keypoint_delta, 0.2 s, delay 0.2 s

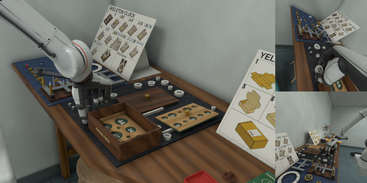R -165 524 855, 0 100 0, 18 0 98, 36, tips 21 39 176, 34 95 178, 9 96 178, -14 57 88, -30 57 79. Base. Camera 555, 0 45 89, 100 -1 0

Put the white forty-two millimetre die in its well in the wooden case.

R501495500502499514496499484t500504499i500497499m500498500r499503495l500501498 B500500500
